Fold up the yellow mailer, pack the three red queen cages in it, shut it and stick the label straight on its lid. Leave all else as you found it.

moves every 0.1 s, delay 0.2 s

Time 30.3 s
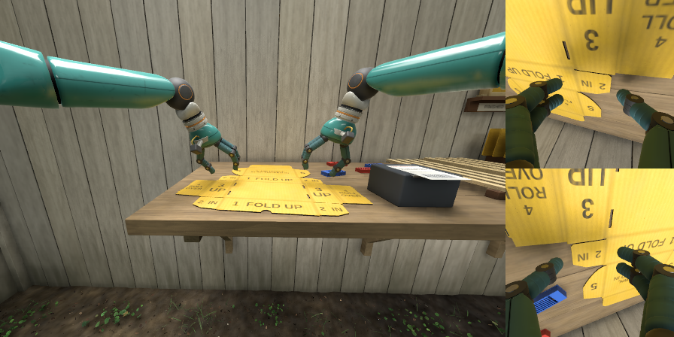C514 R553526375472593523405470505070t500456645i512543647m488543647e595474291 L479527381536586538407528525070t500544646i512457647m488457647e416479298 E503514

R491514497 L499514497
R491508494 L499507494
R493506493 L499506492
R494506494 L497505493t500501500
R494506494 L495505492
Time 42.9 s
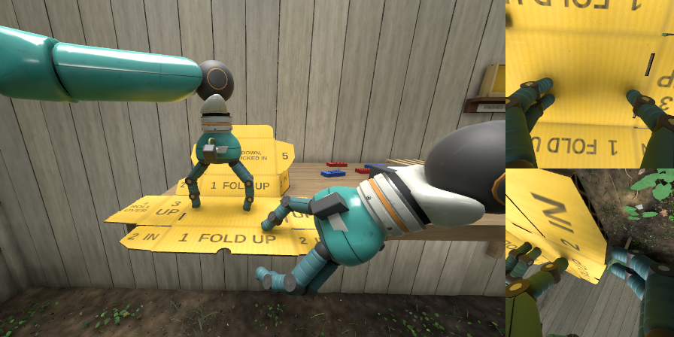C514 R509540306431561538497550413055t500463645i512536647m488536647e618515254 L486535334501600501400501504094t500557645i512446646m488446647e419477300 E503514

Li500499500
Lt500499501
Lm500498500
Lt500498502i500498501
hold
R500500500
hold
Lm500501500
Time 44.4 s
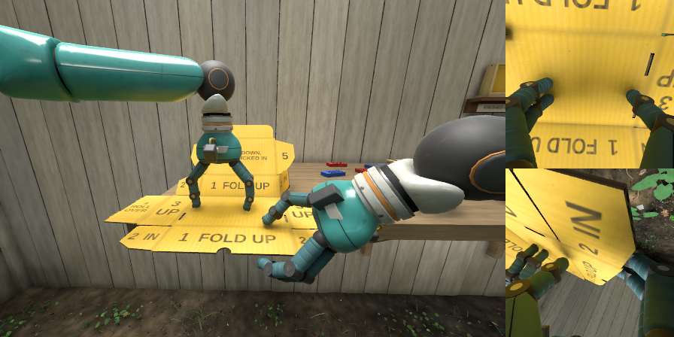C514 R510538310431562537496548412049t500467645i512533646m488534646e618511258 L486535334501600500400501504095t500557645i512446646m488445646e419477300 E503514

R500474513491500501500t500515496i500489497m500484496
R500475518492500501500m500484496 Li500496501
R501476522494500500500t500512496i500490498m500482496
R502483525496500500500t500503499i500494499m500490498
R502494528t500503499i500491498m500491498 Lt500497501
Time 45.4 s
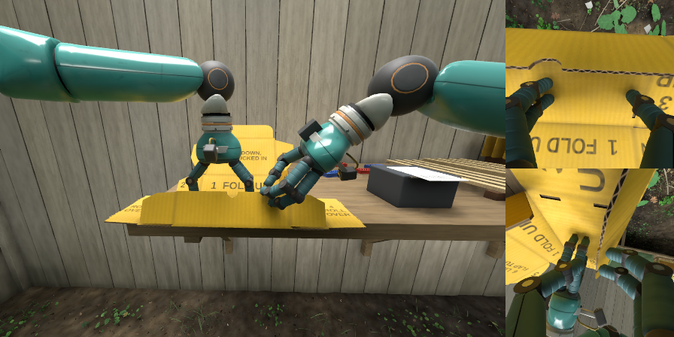C513 R511523326430568524496530405021t500484641i512527646m488519644e613500272 L486535334501600500400501504094t500556645i512445647m488445646e419477300 E503514

R499512473t500498502i500495500m500500501 Li500496500
R505517480499500500500t500503501i500494500m500496501
R514516490496500500500t500506500i500493500
R526513497493500500500t500505499i500495499m500495499 Lt500497501
R538511499492500500500t500496501i500502501m500501501
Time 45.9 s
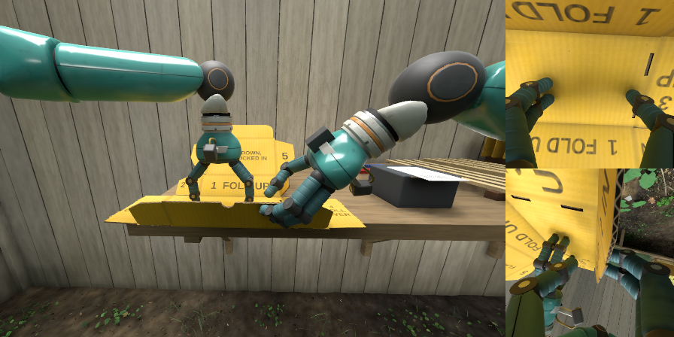C513 R512527314430567525496531405026t500479644i512522646m488522646e619502265 L486535334501600500400501504094t500556645i512445646m488445646e419477300 E503514

R540507500494500500500
R533504500496500500500m500503501
R520502501t500498501
R509501501498500500500
hold
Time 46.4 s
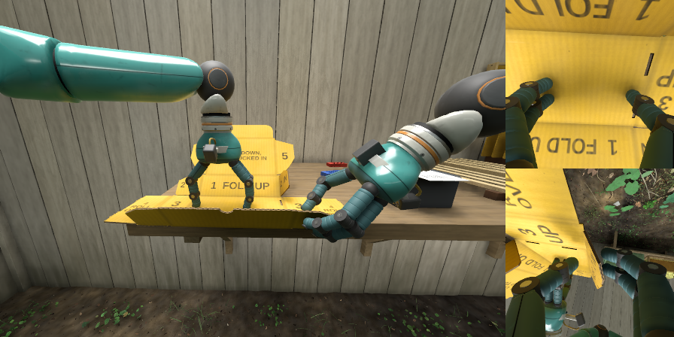C513 R530531313430569519495522402029t500476645i512523646m488522646e629496255 L486535334501600500400501504094t500556645i512445646m488445646e419477300 E503514

R500501502
hold
R500499510498499500500
R500493523493499500500
R495489532489499501500
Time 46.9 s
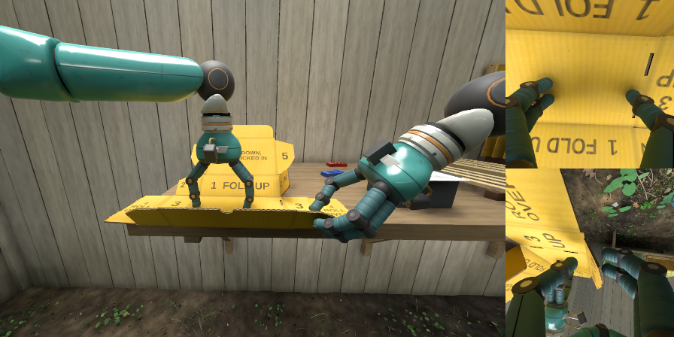C513 R531531313430569517496520402030t500476645i512523646m488523646e628496255 L486535334501600500400501504094t500556645i512445646m488445646e419477300 E503514

R488488533488500501500
R478491526487500501500m500497500 Li500495501m500500501
R469495517485500500500
R466502505484500500500
R468508495484501500500m500498499 Lt500496501
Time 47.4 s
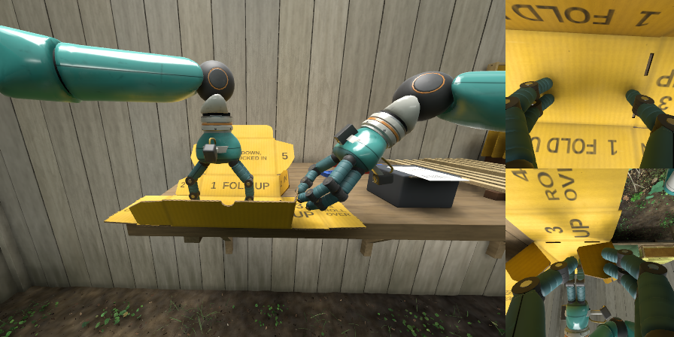C514 R526525326429570503497502400031t500476645i512523646m488525647e618496269 L485535334501600500400501504094t500556645i512445646m488445646e419477300 E503514

R475511490485501500500
R484510490489500500500
R497503497497500500500m500501500 Li500496500
R513494508508500500500m500501501
R526490512516500500500 Lm500501499
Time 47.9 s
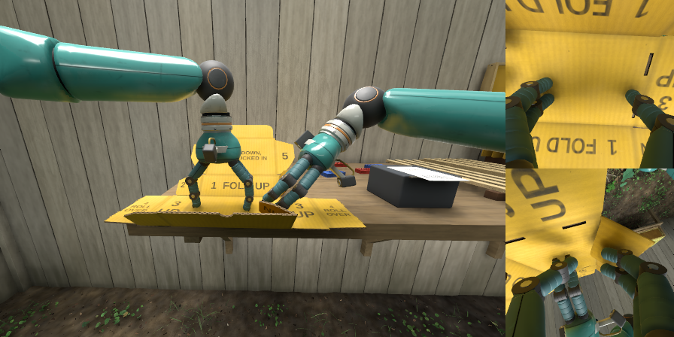C514 R511528322429569484497474403029t500476645i512522646m488522646e605499279 L485535334501600500400501504094t500556645i512445647m488445647e419477300 E503514

R532493508517500500500 Lt500497501i500496499
R533492506508506497500t500497500i500503500m500504500
R533486509492516492500 Lt500497502
R522480509481523488500t500495500i500505500m500506500 L499513499t500499502i500493500m500497501
R504478505477526485500m500504500e493466520 L499507499t500500501
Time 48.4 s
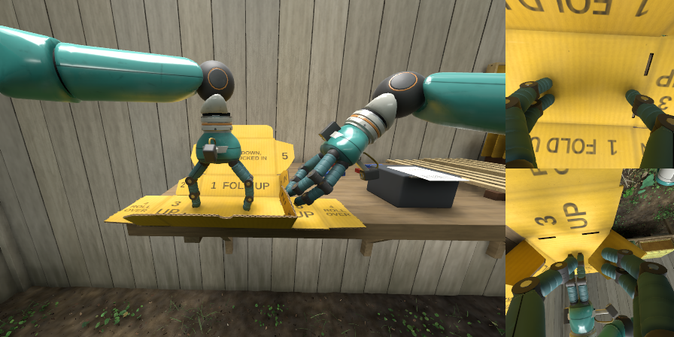C513 R526523326431573502490493401032t500474646i512524646m488524647e617493272 L485535334501600500400501504094t500556645i512445646m488446646e419477300 E503514

R491478502476526484500t500495500i500506500m500505500 L499497499t500500501i500493500m500496501
R485481501477526484500i500504500m500504500 L498483499i500501500m500495500
R482486502480528484500t500496500i500505500m500504500 L498466498502505497500t500499499i500505500m500501499
R480493503486530483500t500497500i500503500m500503500 L496458493504514493500i500506500m500503499
R478498507491531482500 L490459490506523488500t500497499i500506500m500504500
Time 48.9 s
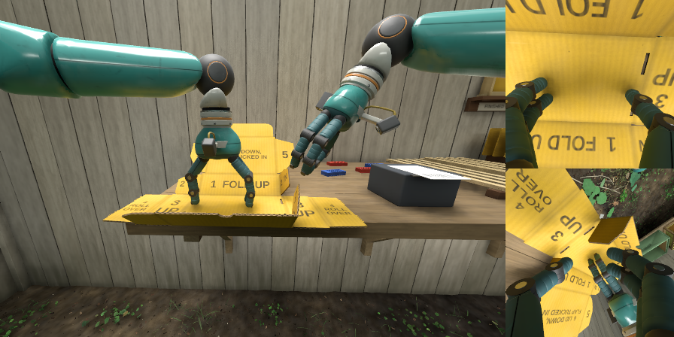C514 R526511328454589496440465427045t500468646i512531647m488531647e607477284 L485529333501600500400501505098t500556647i512439646m488442647e417473299 E503514

R475499512494532481500 L481465489508530485500i500506500m500504500e453488478
R472500515496533481500 L471474490509534483500i500506500m500506500
R471500516497533481500 L462482491509536482500i500506500
R473505513497527484500 L452492488511534484500t500498500i500506500m500505500
R477514510498517490500 L442499484516530487500m500504500
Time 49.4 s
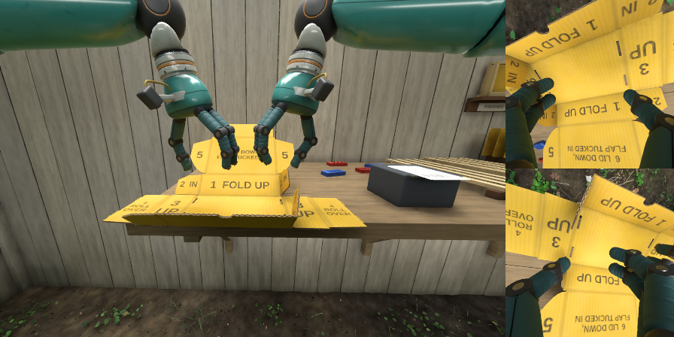C514 R513510333486599501403486480050t500466646i512533646m488533647e582466296 L476510328529596507418521554087t500553646i512449646m488449646e393469286 E503514

R481523507499509495500 L441505482520527489500t500491499i500506500m500506500
R485531504e482511502 L452509484520525491500t500496499e462479437
R488537503 L462513487518524492500t500496500i500505500m500505500
R492533503 L472516490518524491500t500499500i500504500m500504500
R494523502 L480520492519524490500t500497500
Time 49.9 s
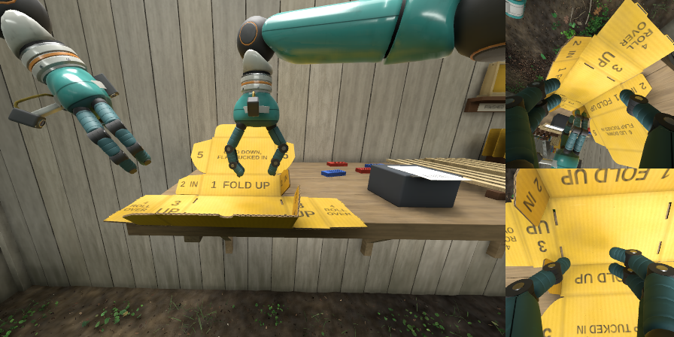C514 R503521338500600500400500503050t500466646i512533646m488533647e566470299 L449511320554583513462510592074t500547645i512456646m488456646e369461253 E503514

R496515500 L488528493519523491500t500501500i500501500m500501500
L498539496515519494500t500495500i500506500m500505500
L509540499510513496500t500497500i500503500m500503500
R500501501 L519526500505507499500t500495500i500505500m500505500
L524513499t500490500i500505500m500505500
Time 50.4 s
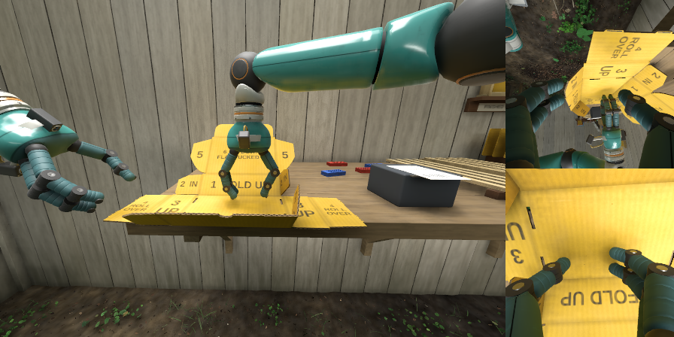C514 R500530338499600500400499503050t500466646i512533646m488533647e564473299 L443525316571570512500483599067t500544645i512461646m488460646e366469246 E503514

L522504498501500500500t500495500m500505500
L516501498t500495500i500504500m500505500
Li500501500m500501500
Lt500491499i500506499m500506499
Lt500499500i500501500m500501500
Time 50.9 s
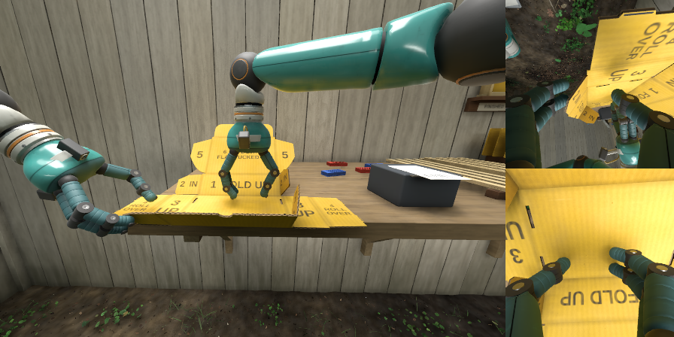C514 R500530338499600500400499503050t500466646i512533646m488533647e564473299 L453530316572568512503479598053t500536645i512467646m488467646e368475250 E503514

Lt500492499i500507499m500507499
L500500499t500501501i500499501m500499501
hold
R500500499
Lm500499500
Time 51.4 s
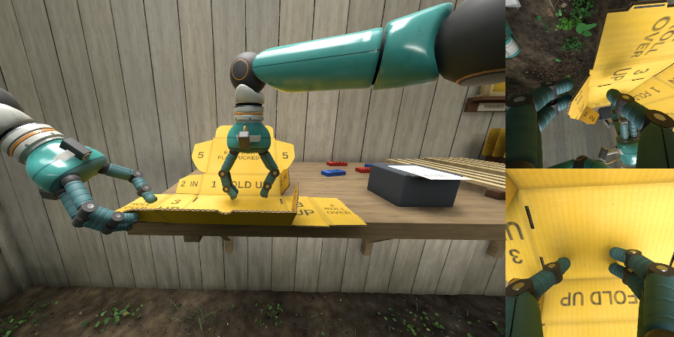C514 R500530338499600500400499503050t500466646i512533646m488533647e564473299 L453530316572569512503479598043t500531645i512470646m488470646e367475250 E503514

hold
hold
R500509499500501500500 L501502501500501501500
R500517498500502500500 L502503504499501501500
R500518498 L502495515495501501500
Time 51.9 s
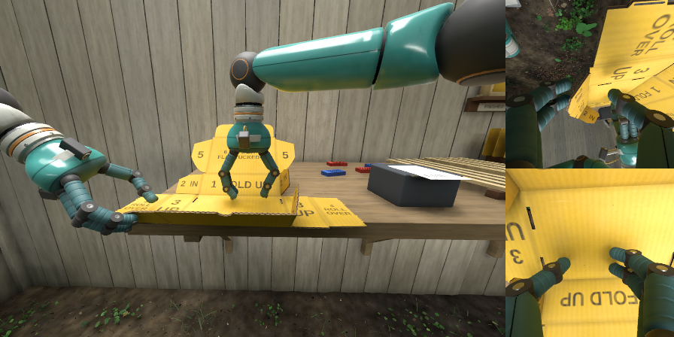C514 R500531338499600500400499504050t500466646i512533646m488533647e564474298 L453530316571569512504479598047t500532646i512469647m488468647e368475250 E503514

R500512499 L504486525491500501500
L511484529488500501500
R501512500 L520487526487500500500
L529492516486500500500
Ri500501501m500502501 L534498506485500501500m500503500
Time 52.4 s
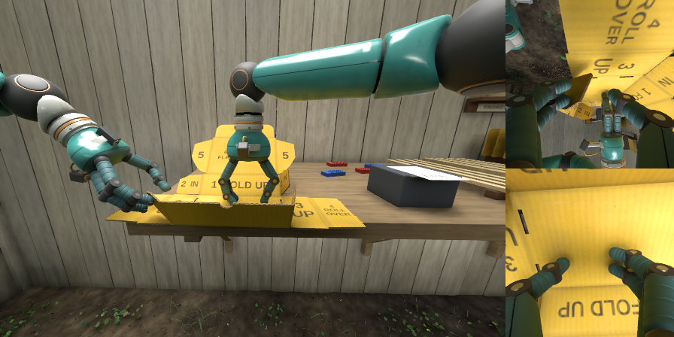C514 R500534338499600500400499505050t500465645i512532646m488532646e564476298 L458525327571571499505496600048t500532646i512469647m488466647e376482265 E503514

Rt500501501 L534506496484500501500
L529511490484499501500m500502500
L521512489487499501500
Rt500501501i500501501m500502501 L510508493493500501500
L494498502503500500500m500499500e495494496
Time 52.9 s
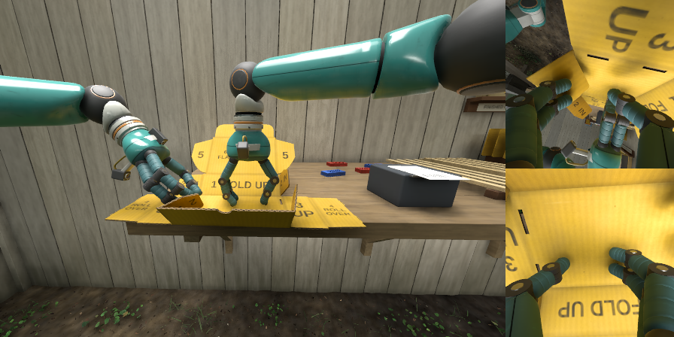C514 R500534338499600500400499505050t500465645i512533646m488532646e564476299 L474527324569569480505524597046t500532646i512469647m488469647e387488277 E503514

Rm500503501 L480488511513500499500i500498500e484486488
Ri500501501 L471487511517500499500e478485480
L466492509515500499500i500499500e478489477
L460496515510500499500e485491483
L458502523
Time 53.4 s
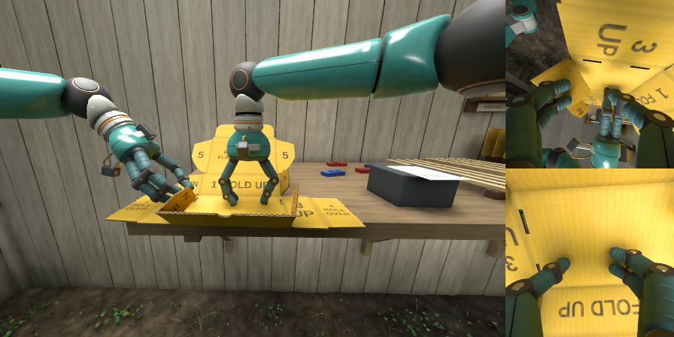C514 R500534338499600500400499505050t500466646i512533646m488533646e564476299 L463523327570571493505505600047t500532646i512468647m488469647e380483270 E503514

Rm500503501 L464505533499500500500
L472509541497500500500
L482514545496500501500
L493517542496500501500
Ri500502502 L515516527
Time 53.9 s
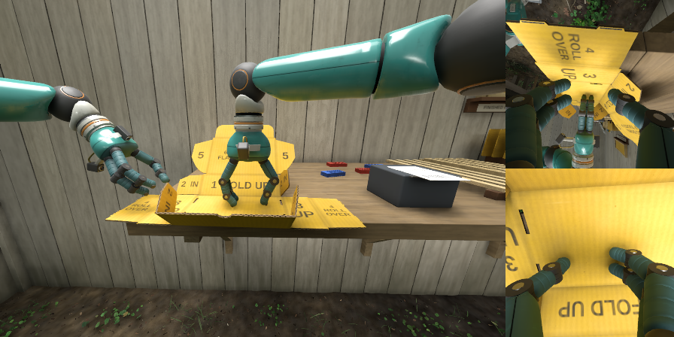C514 R500534338499600500400499505050t500466646i512533646m488533646e564476298 L445527345570571493505505600047t500532646i512468647m488469647e386486277 E503514

L533511509e516505512
L529499491e496499497
Rt500501500 L516485479
Ri500502501m500503501 L513480476
L521481480
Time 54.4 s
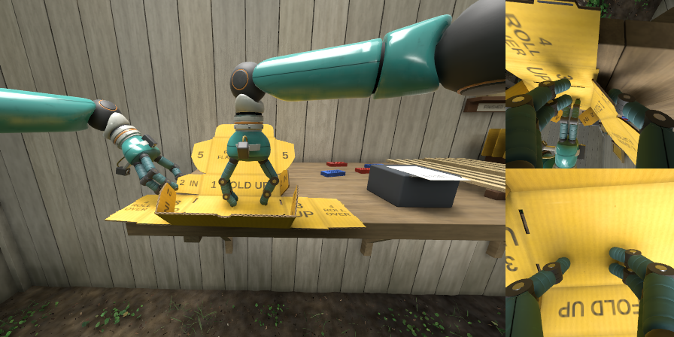C514 R500534338499600500400499505050t500466646i512533647m488533647e564476298 L455528347570571492505507600048t500533646i512468647m488469647e391487281 E503514

L530488487t500500499
L535495495
L535504504e516504514
L531510510e520505515
Rt500502501i500503501m500504501 L521512511
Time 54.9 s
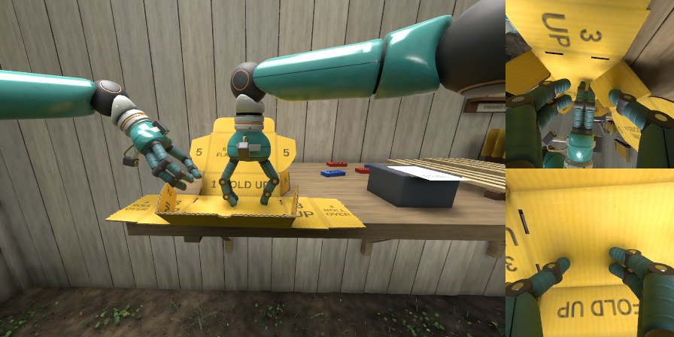C514 R500534338498600500400498505050t500466645i512533647m488533647e564476299 L471523341570571492505507600048t500533645i512468647m488469647e392486283 E503514

L510509509
L495500500
Rm500503501 L481489492t500500501
L471489491
Rt500501500 L467495495
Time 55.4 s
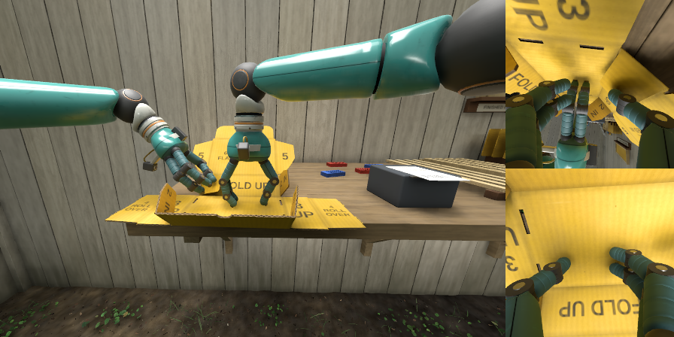C514 R500534338499600500400499505050t500466646i512533647m488533647e564476298 L473524342570571492505507600048t500533645i512468647m488469647e393487283 E503514

L465501495501500498500
L464506493502500496500e478498478
L463508491503500495500
L465508491503500495500
L472507492502500496500
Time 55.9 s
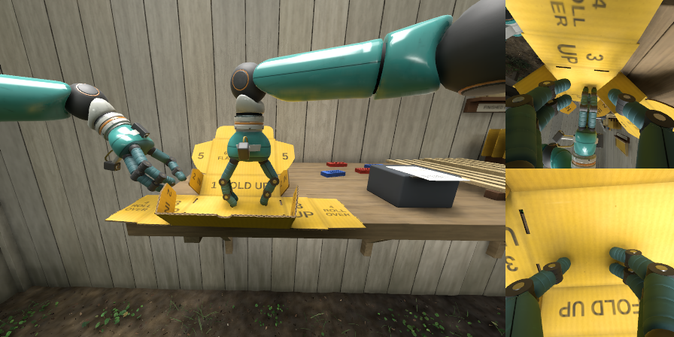C514 R500534338499600500400499505050t500466646i512533647m488533647e564476298 L454524338573568494505503600048t500533646i512468647m488469647e382486273 E503514

Rt500501500 L480505495502500497500
Ri500502500 L489503499
hold
Rt500501500 L500501501
hold
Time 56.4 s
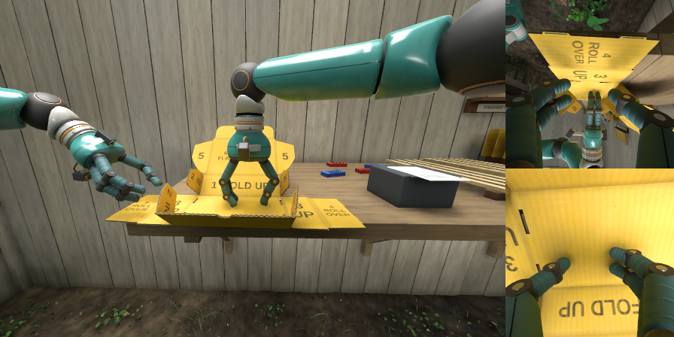C514 R500535338499600500400499505050t500466645i512533647m488533647e564476298 L445526335576565497505500600048t500533646i512468647m488469647e378486266 E503514

Rm500502501 Lt500501500m500499500
Lt500511501i500490501m500489501
Lt500534499i500468500m500467500
Rt500501501 Lt500555489i500447492m500447492
Lt500554482i500447486m500444483
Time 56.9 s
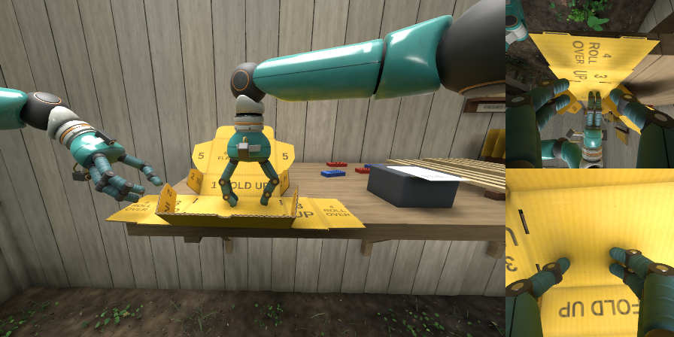C514 R500535338499600501400499505050t500466645i512533646m488533646e564476298 L445526335576565497505500600071t500545647i512457648m488457648e378486266 E503514

Lt500538481i500460482
Ri500502501 Lt500519487i500477486m500478486
hold
hold
Lt500502497
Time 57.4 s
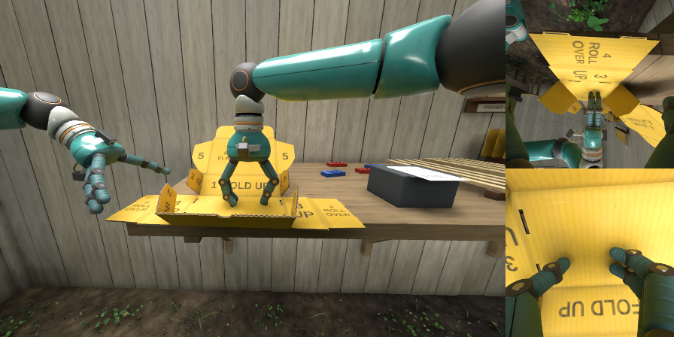C514 R500535338499600501400499505050t500466646i512533646m488533647e564476298 L445526335576565497505500600126t500600628i512399630m488400630e378486266 E503514

L501503501t500501499
L510510501499500499500
L519517500499500497500
L524519499500500496500e506513504
L525516499500500497500
